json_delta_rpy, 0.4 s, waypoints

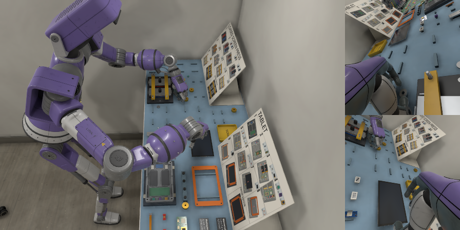R 551 -146 123, 0 0 -100, 51 86 0, 36, tips 15 11 112, 15 82 114, 6 43 74, -10 40 66. L 494 232 6, 3 -6 -100, -51 86 -6, 14, tips 17 -26 107, 17 -68 108, 6 -44 74, -10 -40 66. Base. Camera 429 -907 1112, 2 68 -74, 100 -2 0

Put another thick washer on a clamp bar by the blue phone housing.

{"right": {"position": {"x": -0.2, "y": 0.2, "z": 0.2}, "thumb": {"thumb_x": -0.1, "thumb_y": -0.1, "thumb_z": 0.0}, "index": {"index_x": -0.7, "index_y": -0.2, "index_z": -0.7}, "middle": {"middle_x": 0.0, "middle_y": 0.0, "middle_z": 0.1}, "ring": {"ring_x": 0.0, "ring_y": 0.2, "ring_z": -0.7}}, "left": {"position": {"x": 0.0, "y": -0.1, "z": -1.8}, "rotation": {"roll": 0.1, "pitch": 0.0, "yaw": 0.0}, "grip": 0.07, "thumb": {"thumb_x": 0.0, "thumb_y": -5.0, "thumb_z": 0.0}, "index": {"index_x": 1.2, "index_y": 6.5, "index_z": 0.1}, "middle": {"middle_x": 0.0, "middle_y": -0.1, "middle_z": 0.1}, "ring": {"ring_x": 0.0, "ring_y": -0.3, "ring_z": -0.5}}}
